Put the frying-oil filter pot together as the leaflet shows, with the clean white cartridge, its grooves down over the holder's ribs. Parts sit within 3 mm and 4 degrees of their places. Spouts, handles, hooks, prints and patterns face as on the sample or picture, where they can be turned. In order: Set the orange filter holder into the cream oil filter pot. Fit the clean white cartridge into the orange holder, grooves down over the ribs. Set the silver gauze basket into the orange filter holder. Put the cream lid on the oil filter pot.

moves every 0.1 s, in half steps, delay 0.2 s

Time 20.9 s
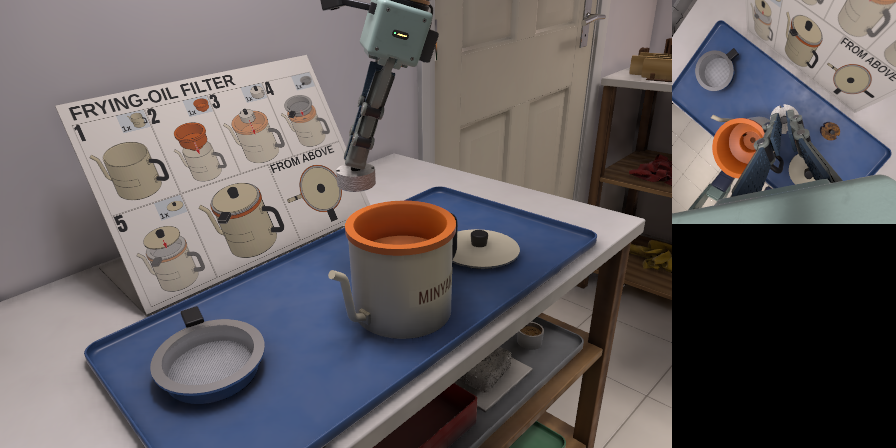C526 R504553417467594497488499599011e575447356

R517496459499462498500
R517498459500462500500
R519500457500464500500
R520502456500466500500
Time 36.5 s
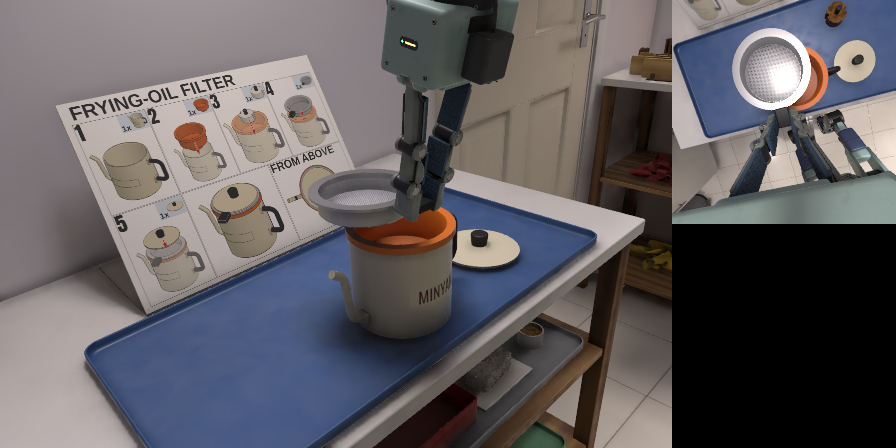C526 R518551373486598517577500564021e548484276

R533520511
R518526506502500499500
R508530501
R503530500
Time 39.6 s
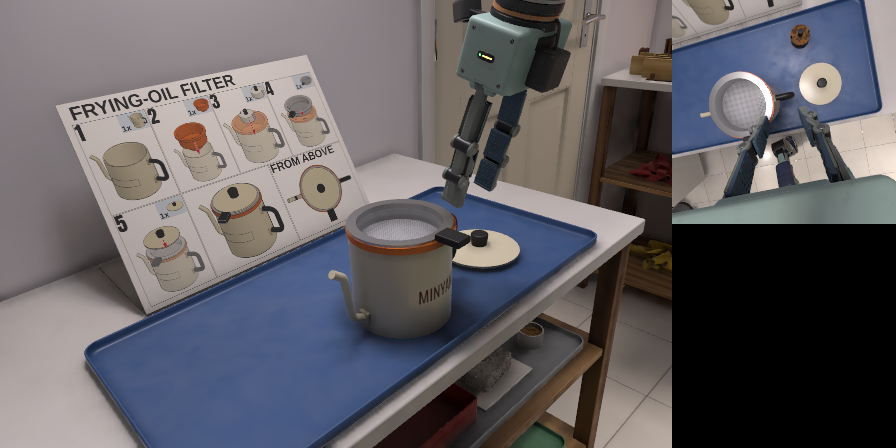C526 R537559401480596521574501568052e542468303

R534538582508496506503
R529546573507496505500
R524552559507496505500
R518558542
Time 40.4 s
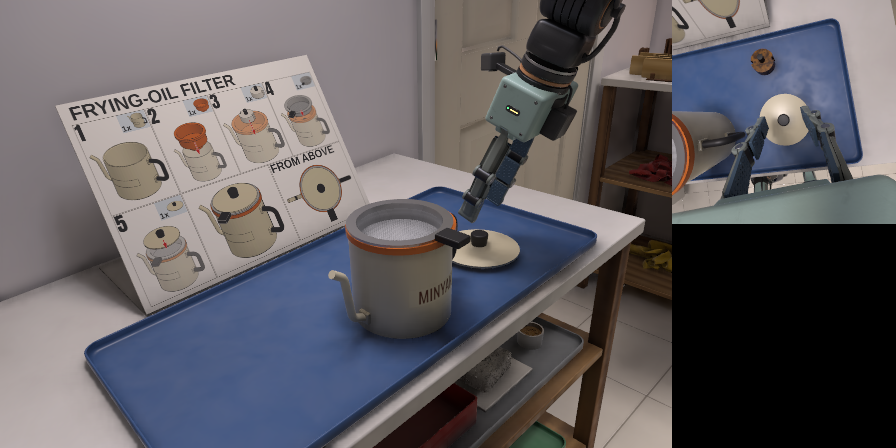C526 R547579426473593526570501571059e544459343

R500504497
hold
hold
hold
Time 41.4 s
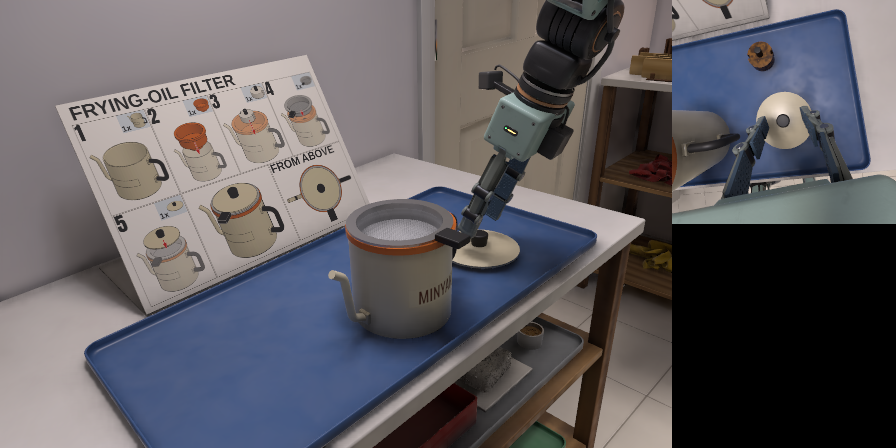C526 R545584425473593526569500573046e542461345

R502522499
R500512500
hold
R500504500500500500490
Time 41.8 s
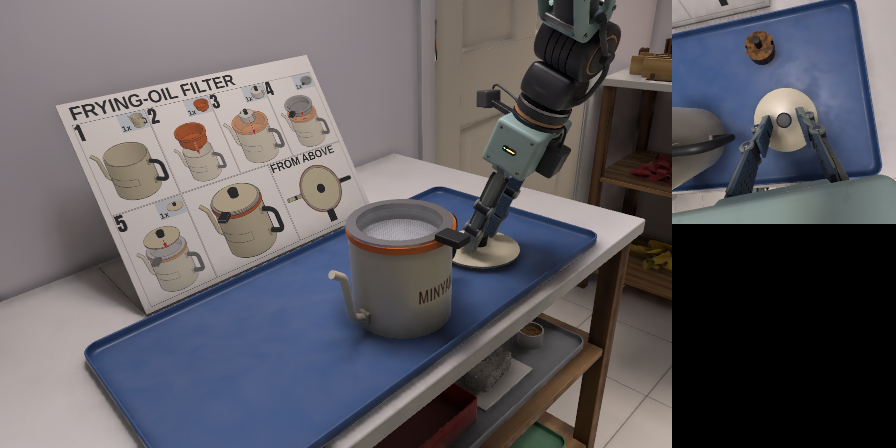C526 R545589424473593526568500573043e540463348

R500504500500500500490
R500504500500500500490
R500504500499500498464
hold
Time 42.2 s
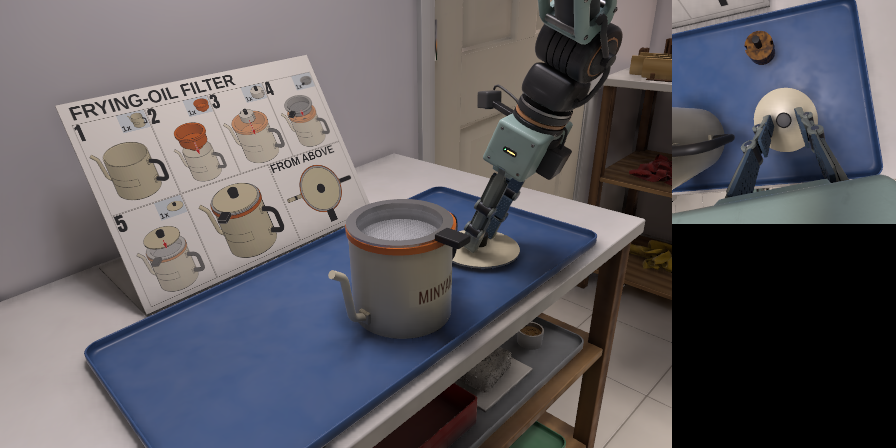C526 R545589424472593526568500573033e540463348

R497504500500500500500
hold
hold
R498494501e498500494
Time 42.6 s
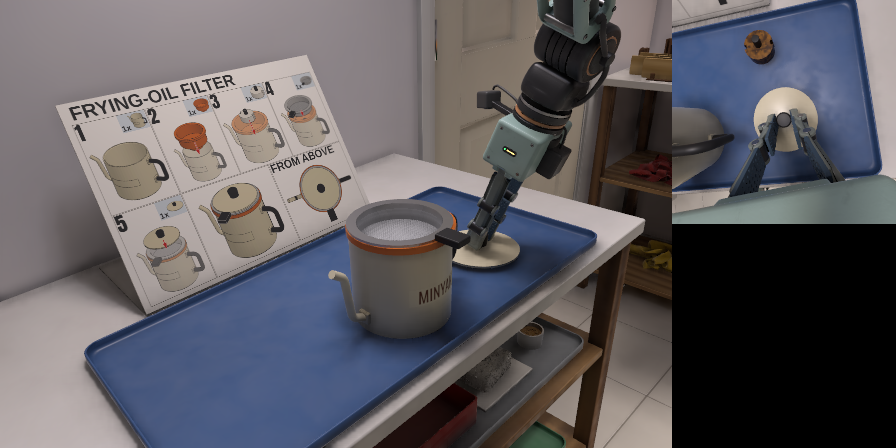C526 R545589424473593526568500573023e540463348

R498476501e508490482
R498448501500496500500e528472468
R498420501500490500500e544462457
R497410500500488500500e546464452
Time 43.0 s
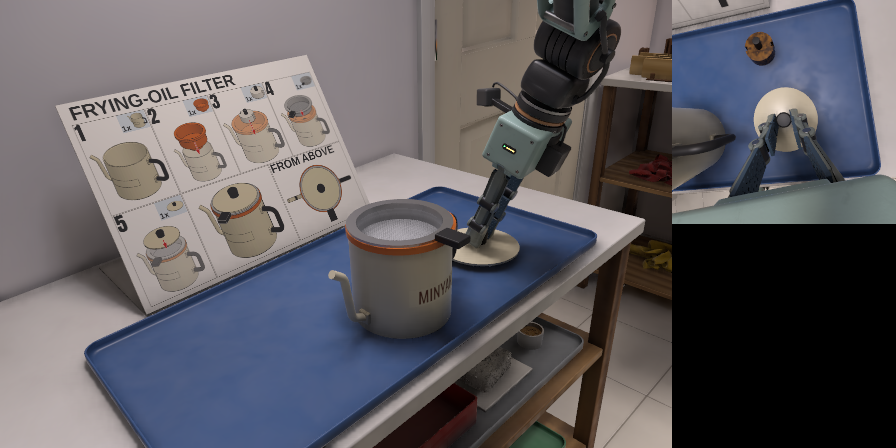C526 R545585424473593526568500573023e543461344

R497416497500486500500e539472456
R491426492500484500500e529482460
R484436485500484500500e519490457
R473446475500486500500e512496453
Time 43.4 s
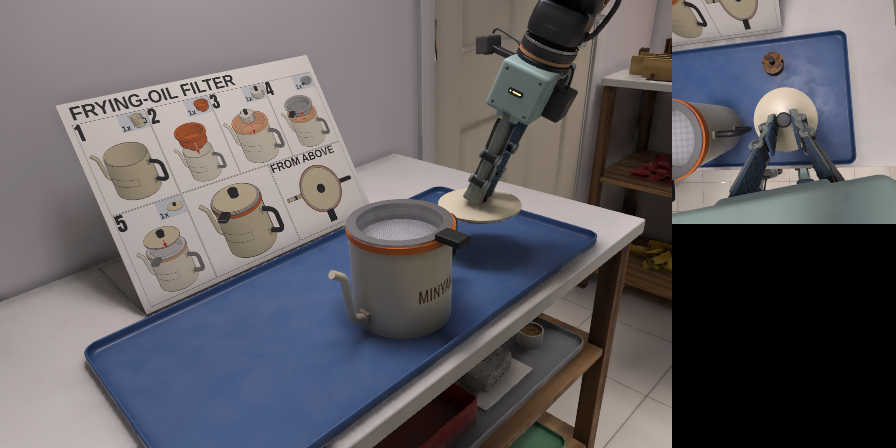C526 R545567424471593523561500579023e551454334

R464454465500486500500e505500448
R457460456498484501500e501506443
R449466447498482501500e502508441
R443474440500482500500
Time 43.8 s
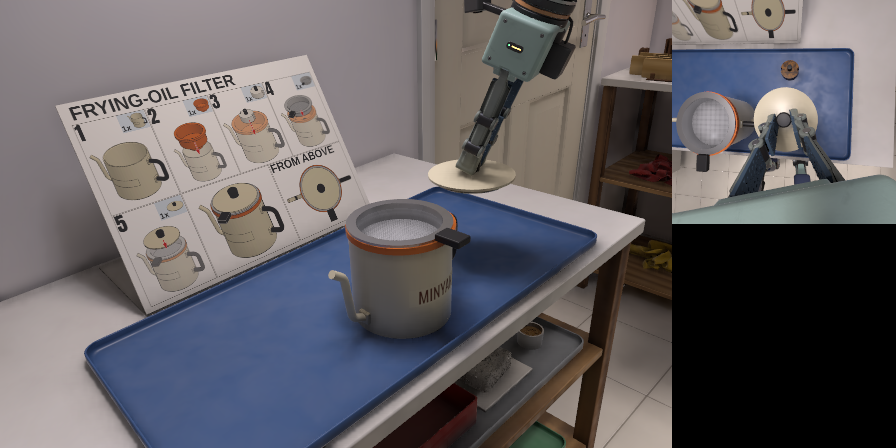C526 R539556418469593520552499585023e552455323

R440480436500484500500
R446488443498488501500
R458492457
R478496477
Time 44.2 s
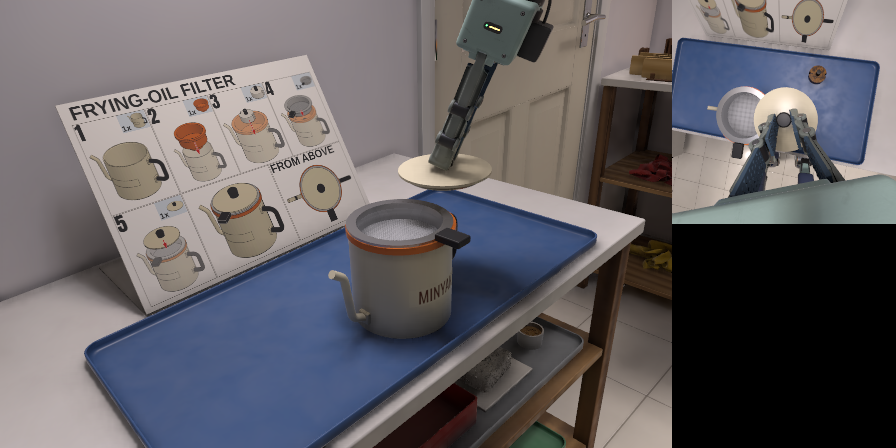C526 R526550405467593516541499591023e552458309

R492498491
hold
R500500500
hold
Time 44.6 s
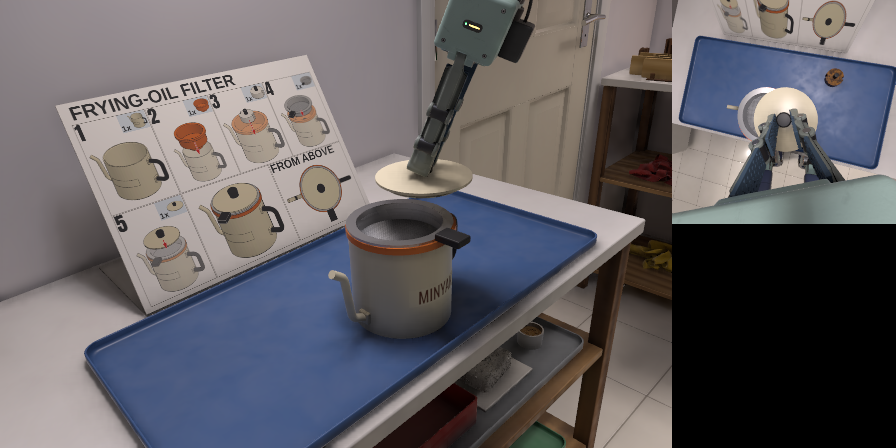C526 R522549400466593515540500592023e552459306

R495502494
R484504485
R475506474
R467510465
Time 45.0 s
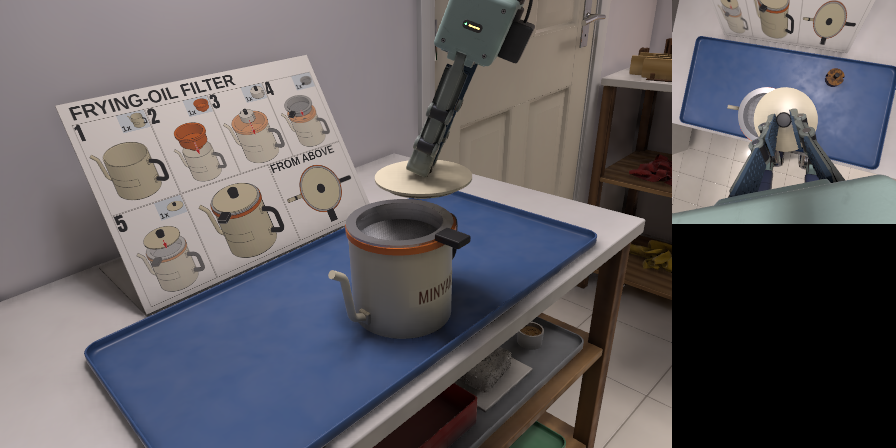C526 R521550399466593515540500592023e552460305

R470514465
R477518473
R487522485
R495522494
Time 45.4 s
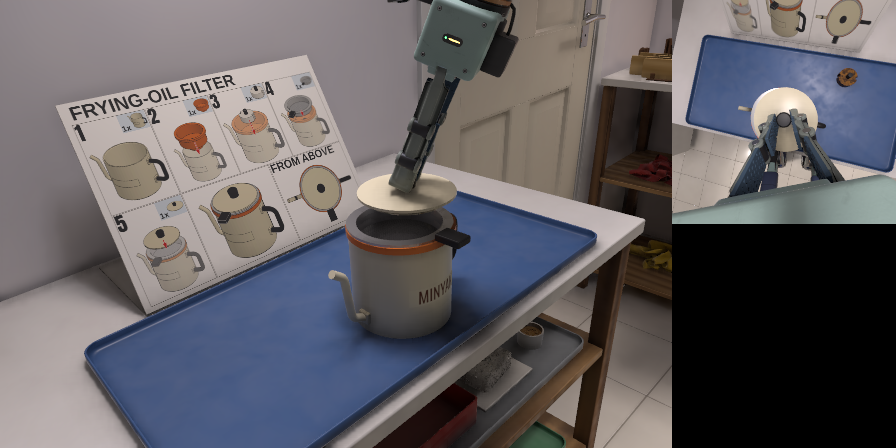C526 R515552393466593515540500592023e551463298

R500520500
R500516500
R500514500
R500514500
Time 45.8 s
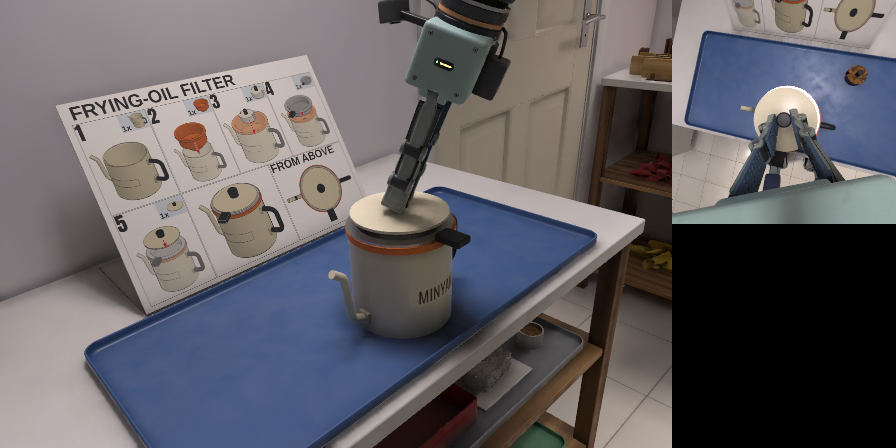C526 R514557391466593515540500592023e550464299

R500512500
hold
hold
R500500500
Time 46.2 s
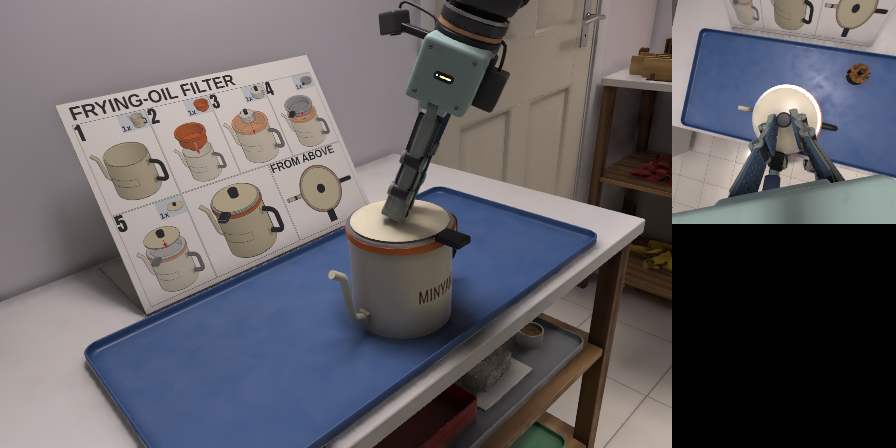C526 R513559391466593515540500592023e550464300

hold
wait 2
R498500501500500500510
R498500501500500500504
hold
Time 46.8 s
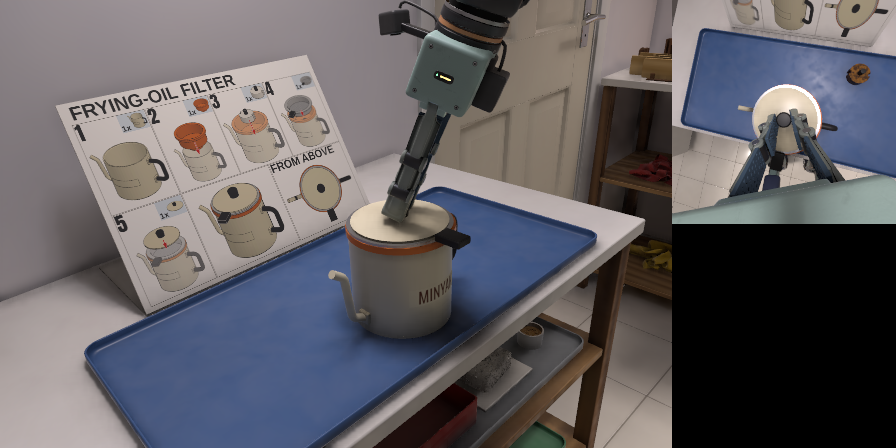C526 R513559391466593515540500592023e550464299

hold
R500500500500500500505
R502490499
R502478499500498500506
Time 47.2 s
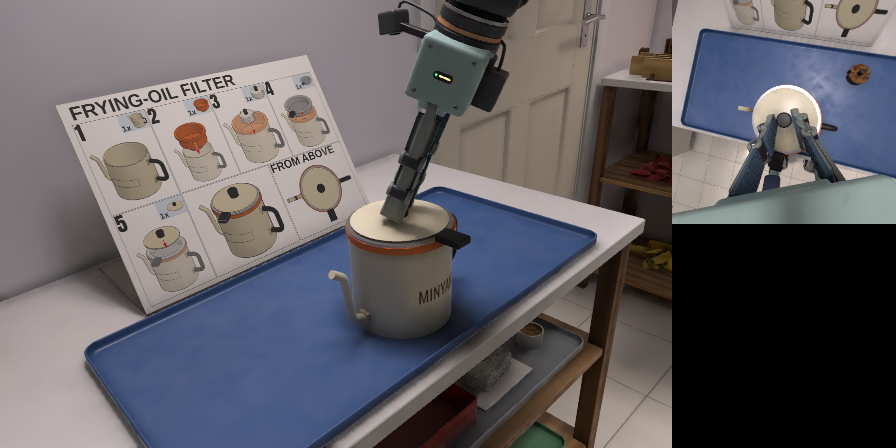C526 R513559391466593515540500592029e550464300

R505460496
R509446495500500500504
R518438487
R526434481500500500540
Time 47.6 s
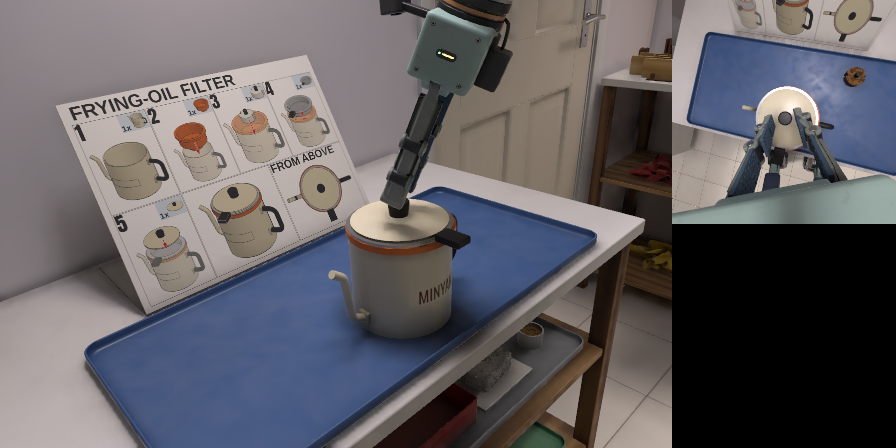C526 R514552391465593515539500592037e551463298

R524444482
R516462488
R509482495
hold
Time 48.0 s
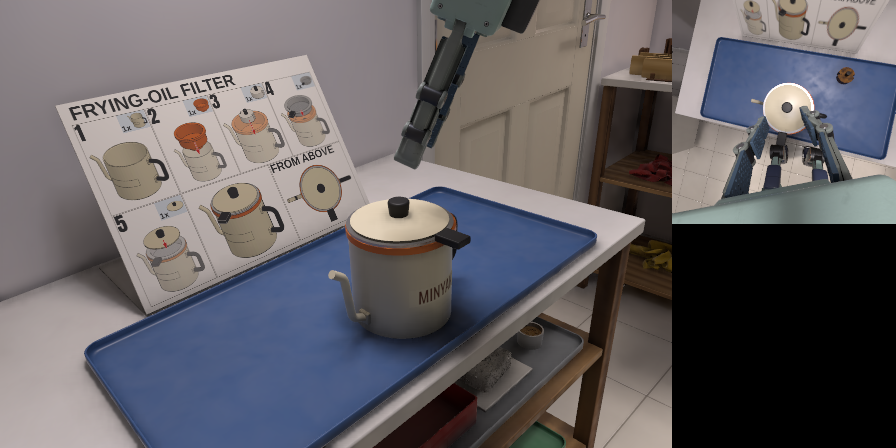C526 R519539387465593515539500592070e556465290

R500500500
hold
hold
hold
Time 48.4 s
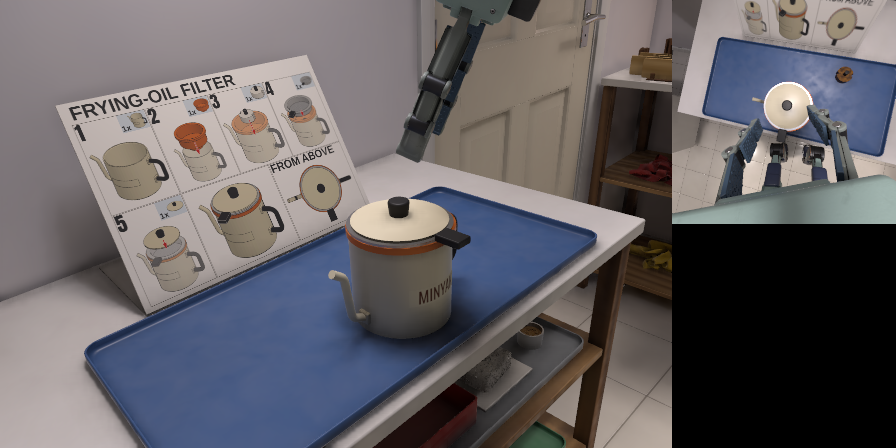C526 R520538387465593515539500592080e556465290

hold
hold
hold
hold
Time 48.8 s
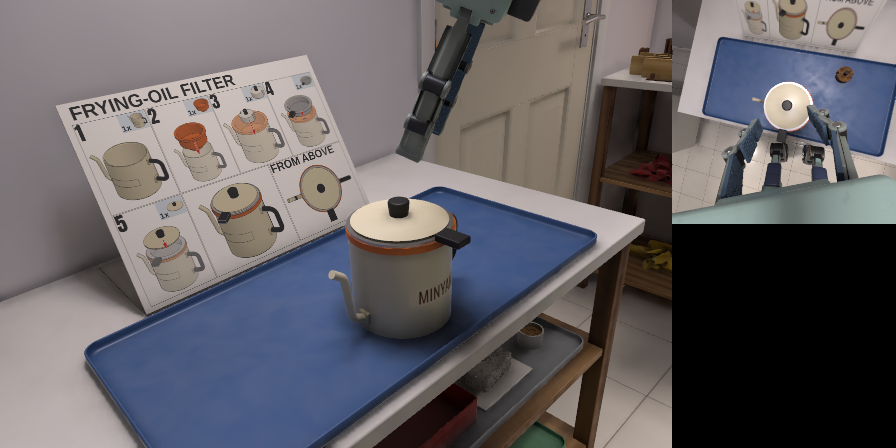C526 R520538387465593515539500592080e556465290

hold
hold
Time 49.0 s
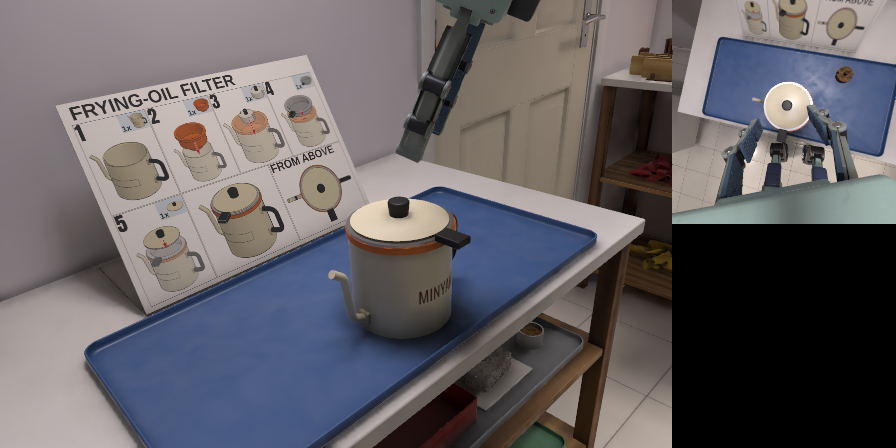C526 R520538387465593515539500592080e556465290

hold
hold
hold
hold
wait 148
done
